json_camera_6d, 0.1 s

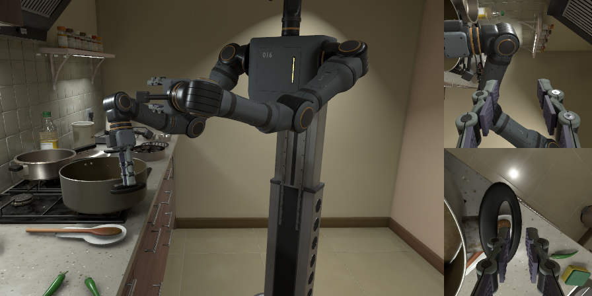R -281 93 975, 15 99 0, 62 -10 -78, 18. L -170 -135 818, -59 -16 79, -1 -98 -20, 46. Camera 501, 2 -97 -24
{"right": {"position": [-0.281, 0.093, 0.975], "rotation": [0.772, -0.114, 0.625, 0.617, -0.096, -0.781], "gripper": 0.018}, "left": {"position": [-0.170, -0.135, 0.818], "rotation": [-0.810, 0.123, -0.574, -0.006, -0.979, -0.202], "gripper": 0.046}}

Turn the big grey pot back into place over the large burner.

{"right": {"position": [-0.278, 0.113, 0.975], "rotation": [0.778, -0.107, 0.620, 0.613, -0.090, -0.785], "gripper": 0.018}, "left": {"position": [-0.170, -0.135, 0.818], "rotation": [-0.809, 0.124, -0.574, -0.007, -0.979, -0.202], "gripper": 0.046}}
